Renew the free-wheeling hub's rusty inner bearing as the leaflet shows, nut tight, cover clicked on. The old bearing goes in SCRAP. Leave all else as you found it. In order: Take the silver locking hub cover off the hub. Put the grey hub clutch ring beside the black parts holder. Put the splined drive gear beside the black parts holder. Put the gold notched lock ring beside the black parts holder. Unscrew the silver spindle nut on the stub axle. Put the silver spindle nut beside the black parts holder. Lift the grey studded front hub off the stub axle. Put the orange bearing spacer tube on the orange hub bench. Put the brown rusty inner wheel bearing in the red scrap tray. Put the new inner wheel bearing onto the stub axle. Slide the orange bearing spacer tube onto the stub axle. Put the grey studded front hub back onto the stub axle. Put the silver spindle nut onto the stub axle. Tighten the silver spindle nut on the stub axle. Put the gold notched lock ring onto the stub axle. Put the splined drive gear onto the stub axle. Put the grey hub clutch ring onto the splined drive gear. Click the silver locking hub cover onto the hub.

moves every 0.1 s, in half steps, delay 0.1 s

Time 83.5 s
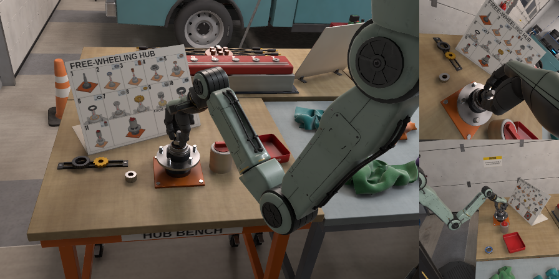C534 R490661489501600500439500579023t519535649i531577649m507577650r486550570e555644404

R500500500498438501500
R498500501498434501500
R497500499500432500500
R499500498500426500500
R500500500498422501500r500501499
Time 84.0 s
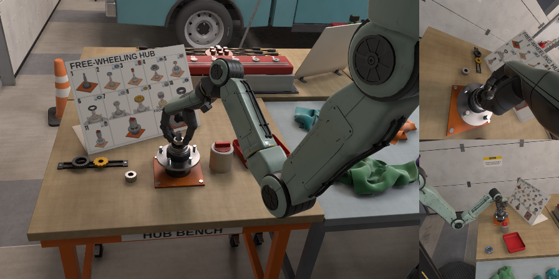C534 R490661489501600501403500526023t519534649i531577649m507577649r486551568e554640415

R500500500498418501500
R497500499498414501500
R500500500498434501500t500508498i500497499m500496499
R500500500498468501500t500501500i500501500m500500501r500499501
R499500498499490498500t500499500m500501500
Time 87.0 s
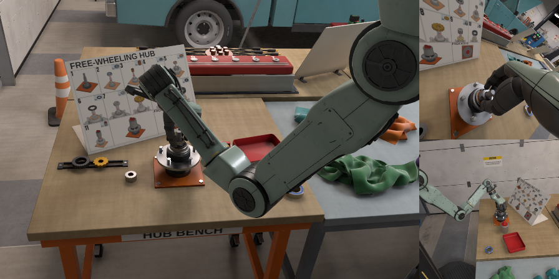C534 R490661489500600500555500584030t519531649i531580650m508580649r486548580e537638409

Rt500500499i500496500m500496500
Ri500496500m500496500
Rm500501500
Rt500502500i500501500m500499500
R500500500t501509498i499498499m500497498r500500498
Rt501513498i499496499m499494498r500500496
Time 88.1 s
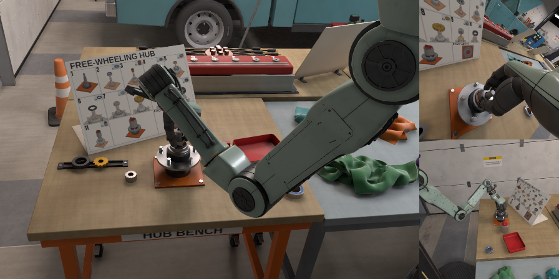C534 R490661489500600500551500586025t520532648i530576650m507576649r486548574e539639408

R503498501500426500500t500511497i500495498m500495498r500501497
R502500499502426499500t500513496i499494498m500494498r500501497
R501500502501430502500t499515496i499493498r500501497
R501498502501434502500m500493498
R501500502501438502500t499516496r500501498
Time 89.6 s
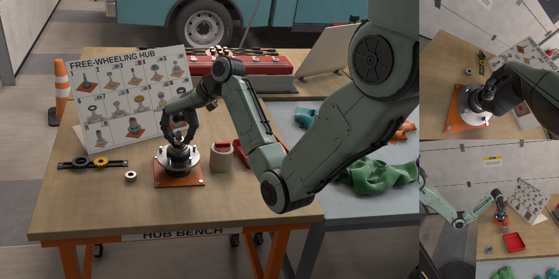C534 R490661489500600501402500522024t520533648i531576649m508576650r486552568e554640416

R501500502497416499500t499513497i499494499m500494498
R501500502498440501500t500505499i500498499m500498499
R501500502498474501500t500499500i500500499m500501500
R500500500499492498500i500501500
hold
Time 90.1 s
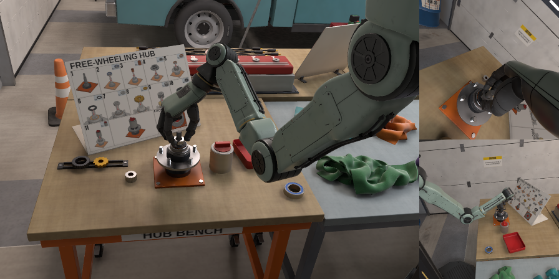C534 R491661489500600501407500463026t520532648i531577649m508577650r486552568e550632430

R500500500500528500500t499499500i500501500m500501500
R500500500500566500500t500498500i500502500m500502500
R499500498500584500500t500494500i500507500m500508500r500499502
R499498498501586502500t500495500i499508500m500509500r500498506
R500500500501580502500t500498500r500499506
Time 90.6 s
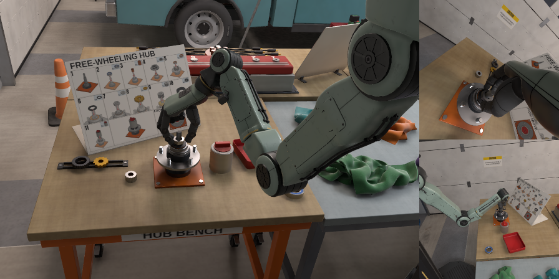C534 R490661489501600500400501503032t520529648i531580650m508580650r486552568e553637421

R500500500502576499500i500502500m500502500r500499507
R500500500502572499500r500499506
R497500499502566499500r500498505
R497500499502564499500i500499500m501499500
R497500499502562499500
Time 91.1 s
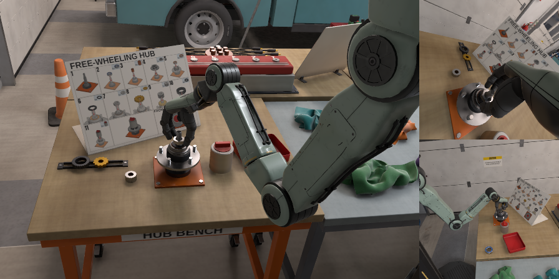C534 R491661489500600500432500573040t520527648i531586650m508586650r486549579e555644405

R498500501502560499500
R500500500500560500500
R500500500500562500500
R499502498499564498500
R497500499499566498500
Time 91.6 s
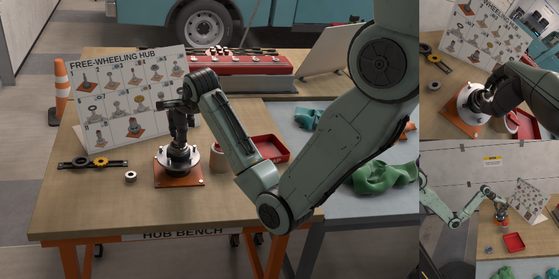C534 R491661489499600500479500598039t520527648i531585650m509585650r486548579e551644403

R498500501501570497500
R500500500499576498500
R500500500499580498500m500499500
R498500501499556498500t500503500i500497500m500496500
R497500499t500504500i500496500m500495500
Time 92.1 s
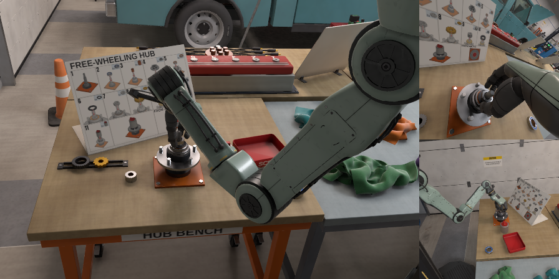C534 R491661489499600501552500585039t520527648i531585650m509585650r486548579e537638409

Ri500496500m500495500
Rt499503500i500496500m500495500
Rt499503500i500496500m500495500
Rt500503500i500496500m500495500
Rt500504500i500495500m500500499
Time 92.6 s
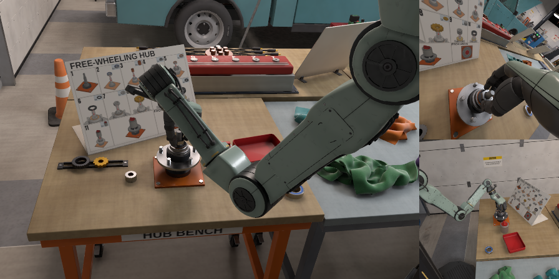C534 R491661489500600500555500583028t519532648i531579650m509578650r486548579e537638409

Ri500499499m499497498
R499500498500488500500t501510498i499496499m499494498r500501497
R497500499499456498500t501512497i499495498m499492498r500500496
R500500500500432500500t501510497m500494498
R502500499501426502500t500511497m500493498r500500497
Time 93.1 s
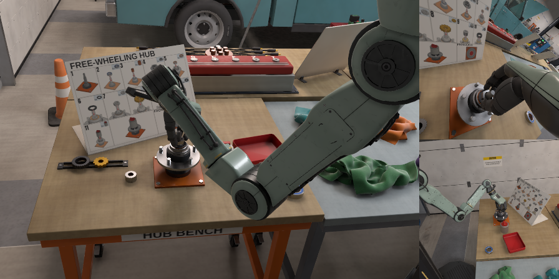C534 R490661489501600500542500591024t520534648i531577650m508577650r486549577e540639407

R502500499501426502500t499512497i499495499r500500497
R501500502500432500500t498513496m500493497r500500497
R501500502500436500500r500501497
R502500499501438502500r500501497
R503500501501438502500r500501497
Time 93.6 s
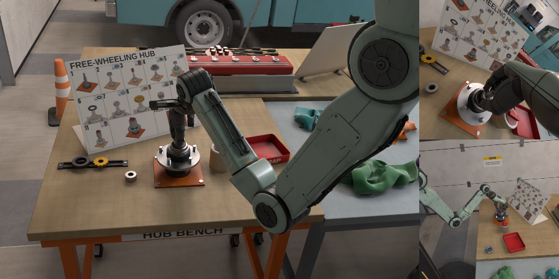C534 R490661489501600500476501597023t521534648i531576649m508576649r486549572e551644403

R503500501501438502500
R501500502501440502500r500501498
R501500502498438501500
R501500502498436501500
R501500502500432500500t497513497r500501499
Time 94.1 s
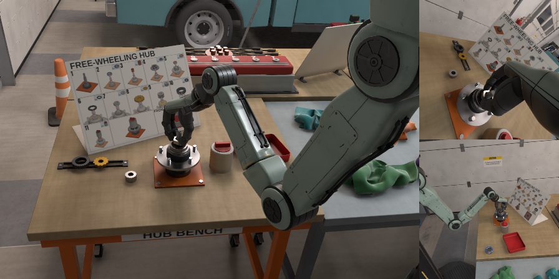C534 R490661489500600500421500562023t521534648i531576650m508576649r486550568e555643409

R501500502500428500500
R501500502498424501500
R501500502498418501500
R501500504497414499500
R501500504497422499500t498509498i500497499m500495499
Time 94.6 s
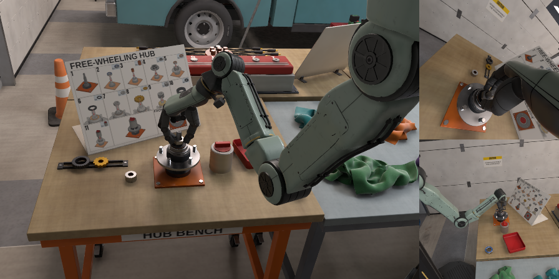C534 R490661488500600501400500493023t520534648i530576650m508577649r486551568e552635425

R501500502498452501500t499503500i500499500m500498500
R499500503500482500500t500499500i500501500m500501500
R499500503500494500500
R501500502500504500500t499499500i500501500
R501500502499540498500i500501500m500501500
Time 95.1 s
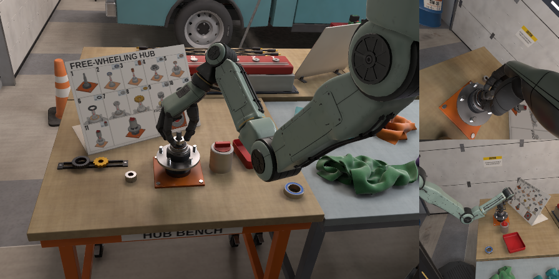C534 R490661489500600501407500463027t521532648i531578650m508578650r486551568e550632430

R500500500499574498500t499497500i499503500m500503500
R499500498500586500500t500494500i499507500m500507500r500499504
R502500499501584502500t500495500i499507500r500499506
R500500500501578502500i500504500r500499506
R497500499502574499500m500501500r500499506
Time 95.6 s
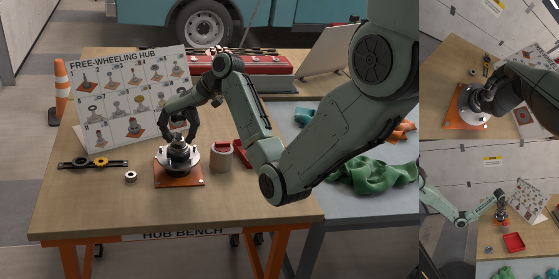C534 R491661489500600499405500531039t520527649i530586650m508585650r486550572e555641414

R497500499502570499500r500499506
R499500498502566499500r500499505
R499500498502564499500r500499503
R499502498502562499500
R500502500500560500500
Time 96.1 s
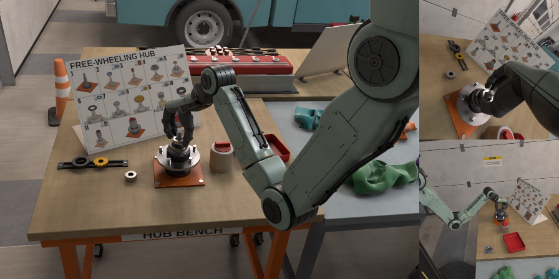C534 R490660489500600500439500579040t520527649i530586650m508585650r486549579e555644405

R498502501499560498500
R497500499501562497500
R499500498501564497500
R500500500499568498500
R498500501499572498500
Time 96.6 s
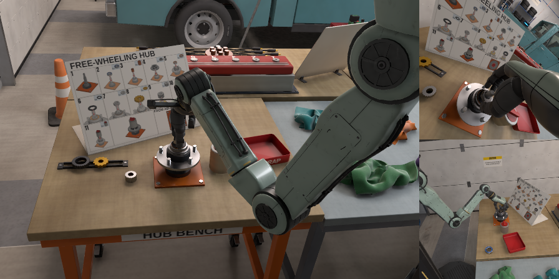C534 R491661489499600500502500600040t520527649i530586650m508585650r486548580e547642404

R498500501499576498500
R497500499499574498500t500502500i500499500m500498500
R499500498499546498500t500505500i500495500m500495500
hold
Rt500504500i500495500m500495500
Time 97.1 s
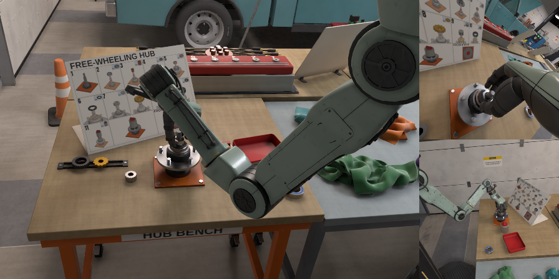C534 R490661489499600501555499583036t520528649i530584650m508583650r486548580e537638409

Rt500504500i500495500m500495500
Rt500504500i500495500m500495500
Rt499499500i500495500m500495500
Rt500503499i500499499m500498499
Rt501510498i500497499m500496498r500500498
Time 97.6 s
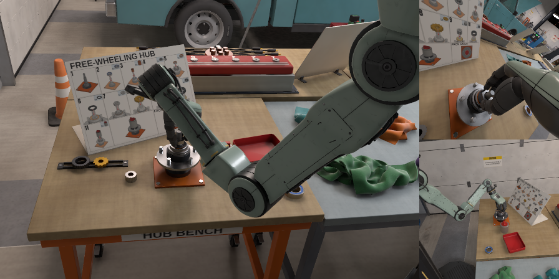C534 R491660489500600501555500583027t520531649i531577650m508577651r486548580e537638409

R497502499500480500500t501517496i499494498m500494497r500500496
R497500499500446500500t501517495i499493498m500493497
R500500500500426500500t501516496i499491498m500491497r500500496
R500500500500424500500r500500497
R500500500500428500500r500500497
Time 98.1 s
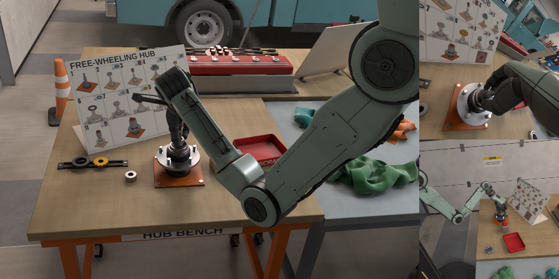C534 R490660489501600500510500600024t520534648i531577650m508577650r486549574e546642404

R500500500501434502500t502516496r500501497
R499500498499438503500
R499500498498438501500r500501497
R500500500500440500500
R499500498501440502500r500501497
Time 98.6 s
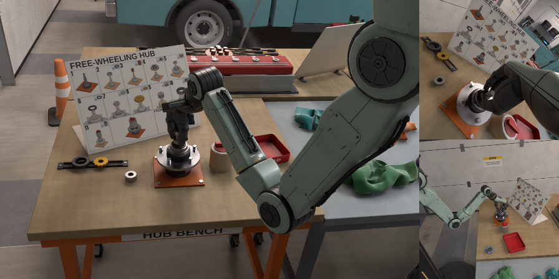C534 R490660489501600500455500589024t520534649i531577650m508577650r486550570e553644403

R499500498501440502500
R500500500498438501500
R500500500498436501500r500501499
R499502498500432500500
R500502500500426500500
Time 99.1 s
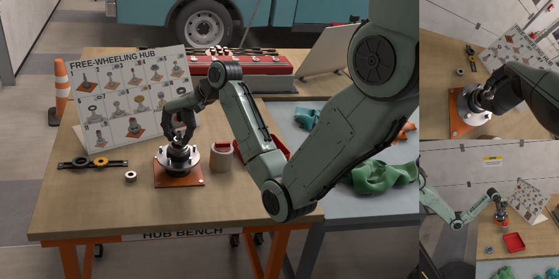C534 R490660489500600501409500541024t520534649i531577650m508577650r486551568e555642412

R502502499497422499500
R502502499497418499500
R500502500498416501500
R502500499498430501500t501509498i499496499m500495499
R502500499499462498500t500501500i500499500m500499500
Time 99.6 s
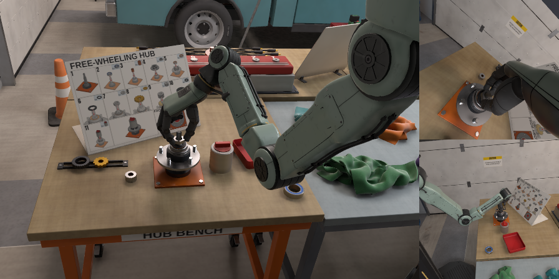C534 R490660489499600500405499468024t520534649i531577650m508577650r486551568e550632429

R502502499499488498500t500499500i500501500m500501500
R502502499500496500500
R502502499500516500500t500499500i500501500m500501500
R500500500499554498500i500501500m500501500
R500500500500580500500t500496500i500505500m500504500
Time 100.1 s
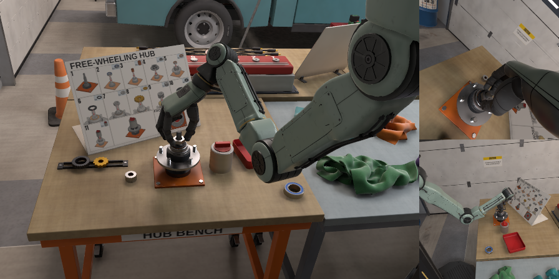C534 R490661489501600500402500480028t520532649i531579650m508579650r486551568e551634427

R499498498503586501500t500494500i500506500m500507500r500498505
R499498498502584499500m500505500r500497508
R500500500502578499500t500498500r500497508
R498500501503574501500r500499507
R498498501503570501500
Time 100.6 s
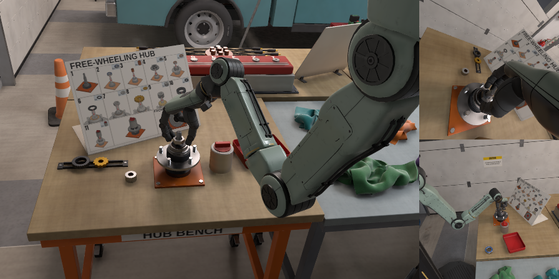C534 R491661489501600499412501548040t520526649i531585650m508585650r486548576e555641413

R498498501502566499500r500500503
R497498499502564499500
R498498501502562499500r500500501
R498498501502562499500
R500500500502562499500
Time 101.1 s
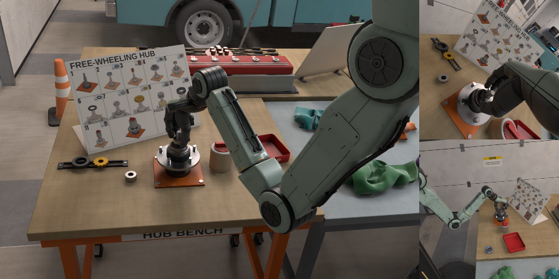C534 R490661489500600499457501590039t520527649i531585650m508585650r486548579e554644404

R500500500502564499500
R498498501502566499500
R498498501500570500500
R498498501500574500500
R498498501501578497500
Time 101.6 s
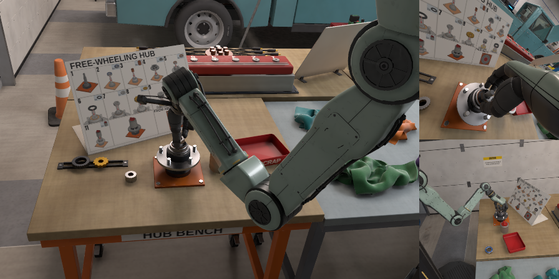C534 R491661489499600500527500596039t520527649i531585650m508585650r486548580e543641406

R498498501501568497500t500503500i500496500m500496500
R498498501499536498500t500506500i500494500m500494500
R500498500499508498500i500494500m500494500
Rt500505500i500493500m500494500
R500498500500498500500t499500500i500493500m500494500
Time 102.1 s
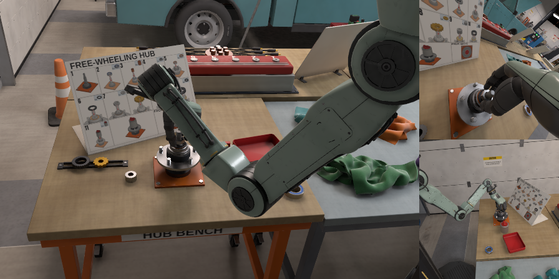C534 R491660489500600500555500583029t520531649i531578650m508578650r486548580e537637409

Ri500493499m500494499
Rt500503499i499497499m500498499
Rt501511498i499496499m500497498r500500499
R499500498500498500500t501518496i499494498m500495497r500500496
R499500498500470500500t502520495i499492497m500492497
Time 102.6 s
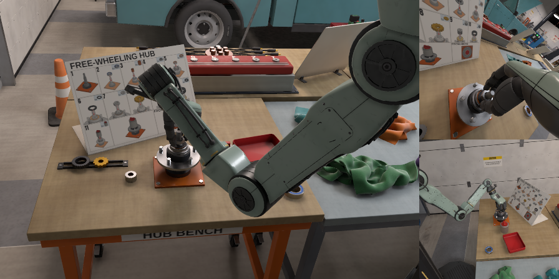C534 R490661489500600500555500584025t520532649i531575650m508576650r486548578e537638409

R500500500500436500500i498491497r500500496
R500498500500422500500i498490497m499491497r500500497
R500498500501424502500r500500497
R500500500501428502500t501518495r500501497
R500500500501432502500r500501497
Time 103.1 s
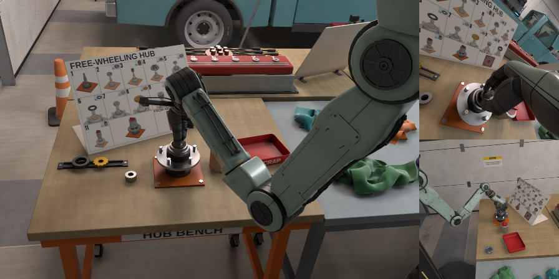C534 R490661489501600500490500600024t520532649i531575650m508575650r486548573e549643403

R500500500501436502500
R500500500500438500500r500501497
R500500500500438500500
R500500500498436501500
R501500502498436501500t500518495r500501498
